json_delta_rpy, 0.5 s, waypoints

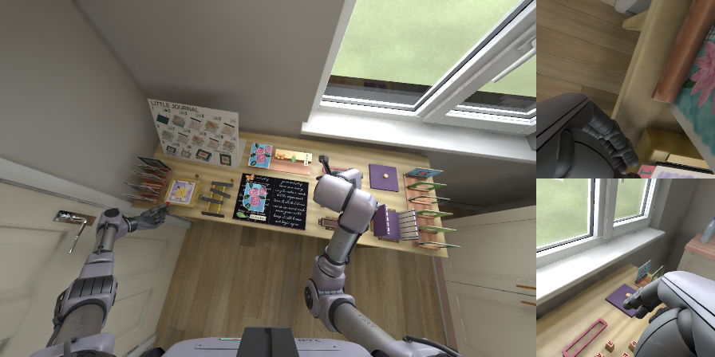R 456 -232 1152, 42 8 -90, 18 -98 0, 96, tips 15 -12 123, 26 105 124, 5 106 125, -16 106 122, -40 102 103. L 404 513 852, 70 -67 -22, 21 -10 97, 6, tips 15 -37 124, 21 -58 125, 5 -57 125, -11 -40 66, -27 -38 59. Base. Camera 217 0 1722, 37 0 -93, 1 -100 0

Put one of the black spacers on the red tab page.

{"right": {"position": {"x": -0.4, "y": 0.3, "z": -0.2}}, "left": {"position": {"x": -34.3, "y": -12.8, "z": 33.1}, "rotation": {"roll": 8.1, "pitch": -3.1, "yaw": -10.6}, "grip": 0.25, "thumb": {"thumb_x": 0.0, "thumb_y": 9.4, "thumb_z": 0.0}, "index": {"index_x": 1.0, "index_y": -9.3, "index_z": 0.0}, "middle": {"middle_x": 0.0, "middle_y": -9.4, "middle_z": 0.0}, "ring": {"ring_x": -0.2, "ring_y": 0.0, "ring_z": -0.7}, "little": {"little_x": -0.2, "little_y": 0.0, "little_z": -0.1}}, "base": {"forward": 0.0, "left": 0.1, "turn_left": 0.0}}
